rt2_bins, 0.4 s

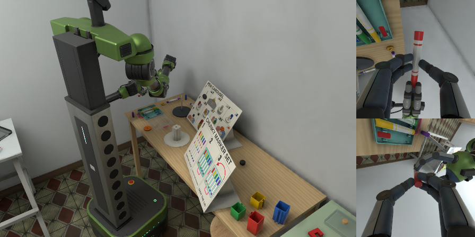R 504 211 170, -67 42 -61, -73 -19 66, 4, tips 0 -9 145, 12 11 145, -12 12 146. L 452 237 137, 73 16 -66, 19 89 42, 9, tips 0 14 144, 12 -12 146, -12 -12 146. Base. Camera -747 -1263 1169, 60 58 -56, 68 -73 -3

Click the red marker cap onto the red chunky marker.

0 134 124 132 127 127 128 248 128 119 131 128 135 130 128 136 131 127 128 127 128 128 128 255 128 134 132 128 124 131 128 123 131 128 128 128
